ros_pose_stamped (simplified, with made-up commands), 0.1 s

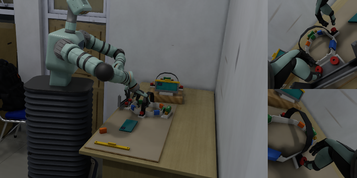R 512 -155 82, 1 0 -100, 100 7 1, 27, tips 13 19 104, 18 59 105, 3 59 105. L 437 25 76, 0 0 -100, -99 15 0, 27, tips 13 -19 104, 18 -59 105, 3 -59 105. Base. Camera 430 -1714 685, 2 95 -30, 100 0 6
right_pose: {position: {x: 0.5122, y: -0.1554, z: 0.0823}, orientation: {x: 0.683, y: 0.731, z: 0.002, w: 0.003}}
right_gripper: {position: 0.0273}
right_thumb: {thumb_x: 0.0130, thumb_y: 0.0192, thumb_z: 0.1045}
right_index: {index_x: 0.0176, index_y: 0.0591, index_z: 0.1052}
right_middle: {middle_x: 0.0034, middle_y: 0.0593, middle_z: 0.1052}
left_pose: {position: {x: 0.4366, y: 0.0245, z: 0.0758}, orientation: {x: -0.652, y: 0.758, z: 0.000, w: 0.001}}
left_gripper: {position: 0.0271}
left_thumb: {thumb_x: 0.0127, thumb_y: -0.0194, thumb_z: 0.1044}
left_index: {index_x: 0.0179, index_y: -0.0594, index_z: 0.1053}
left_middle: {middle_x: 0.0032, middle_y: -0.0587, middle_z: 0.1051}
base: {forward: 0.0000, left: 0.0000, turn_left: 0.000}

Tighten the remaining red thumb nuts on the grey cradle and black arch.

right_pose: {position: {x: 0.5123, y: -0.1563, z: 0.0686}, orientation: {x: 0.699, y: 0.715, z: 0.002, w: 0.003}}
right_gripper: {position: 0.0272}
right_thumb: {thumb_x: 0.0130, thumb_y: 0.0194, thumb_z: 0.1039}
right_index: {index_x: 0.0176, index_y: 0.0589, index_z: 0.1052}
right_middle: {middle_x: 0.0034, middle_y: 0.0592, middle_z: 0.1052}
left_pose: {position: {x: 0.4367, y: 0.0246, z: 0.0760}, orientation: {x: -0.652, y: 0.758, z: 0.000, w: 0.001}}
left_gripper: {position: 0.0273}
left_thumb: {thumb_x: 0.0126, thumb_y: -0.0195, thumb_z: 0.1044}
left_index: {index_x: 0.0183, index_y: -0.0594, index_z: 0.1056}
left_middle: {middle_x: 0.0033, middle_y: -0.0581, middle_z: 0.1051}
